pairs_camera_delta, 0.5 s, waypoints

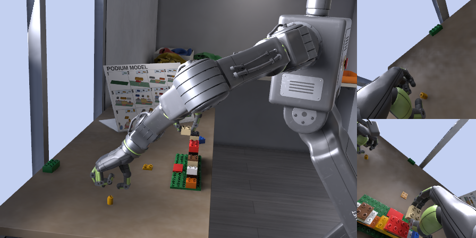R 26 29 1381, -8 96 26, -99 -10 9, 26, tips 15 26 124, 24 67 125, 6 68 125, -10 41 57, -21 41 51. L -186 194 1142, -6 96 28, 99 8 -7, 17, tips 17 -24 107, 17 -70 107, 6 -43 74, -10 -40 66, -21 -39 60. Base. Camera 1293, 6 -96 -27

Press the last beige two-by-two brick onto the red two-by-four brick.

R: position x=+35 y=+19 z=-10 rotation rx=+0.2 ry=-0.5 rz=-0.9 grip=-15 thumb thumb_x=+2 thumb_y=+19 thumb_z=-5 index index_x=-2 index_y=-11 index_z=-3 middle middle_x=-1 middle_y=-8 middle_z=-3 ring ring_x=+0 ring_y=+1 ring_z=-1 little little_x=+1 little_y=+0 little_z=+0 | L: position x=+0 y=+0 z=+0 grip=-1 thumb thumb_x=+0 thumb_y=+0 thumb_z=+0 index index_x=+0 index_y=+0 index_z=+0 middle middle_x=+0 middle_y=+0 middle_z=+0 ring ring_x=+0 ring_y=+0 ring_z=+0 little little_x=+0 little_y=+0 little_z=+0
